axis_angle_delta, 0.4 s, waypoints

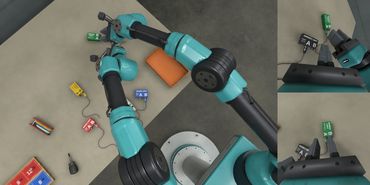R 933 -158 861, 60 48 -64, 62 -79 -2, 26. L 853 -119 878, 73 -22 -64, 22 -82 53, 0. Camera 538 47 1715, 11 -13 -99, -75 -67 1

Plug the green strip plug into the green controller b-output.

right position: 0.1 -0.4 -0.1; rotation: -0.74 -0.67 -0.05 0.9
left position: 0.1 -0.5 -0.3; rotation: -0.96 -0.01 0.27 0.5
